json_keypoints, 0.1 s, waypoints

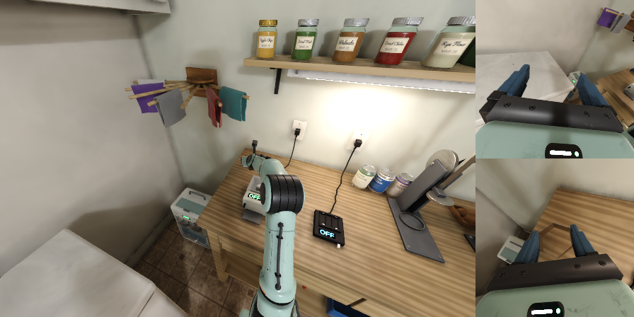R 206 -745 71, 41 -70 -59, -86 -51 1, 60. L 202 237 296, 82 -52 -25, -52 -85 5, 94. Camera -10 -79 642, 30 -72 -63, -92 -39 0
{"right": {"points": [157.0, -661.3, 141.5, 240.6, -724.4, 70.6, 171.7, -765.4, 71.2]}, "left": {"points": [104.1, 299.3, 325.8, 172.8, 188.7, 299.2, 232.1, 285.9, 292.9]}}

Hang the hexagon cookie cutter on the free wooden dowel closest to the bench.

{"right": {"points": [175.2, -624.2, 158.0, 257.6, -699.7, 101.9, 196.7, -734.7, 103.7]}, "left": {"points": [103.9, 299.0, 325.9, 172.6, 188.5, 299.3, 231.9, 285.6, 293.0]}}
